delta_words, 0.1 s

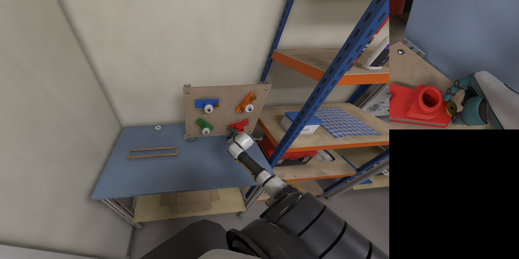R 255 598 648, -9 0 100, 4 100 0, 5, tips -1 32 125, 31 60 126, 7 45 75, -9 41 66, -21 39 59. Base. Head -30 42. Camera 1544, 0 67 74, 100 0 0

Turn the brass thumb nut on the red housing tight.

R right 0 close 5t507508499i495492498m500500500r500500500l500500500 B500500500
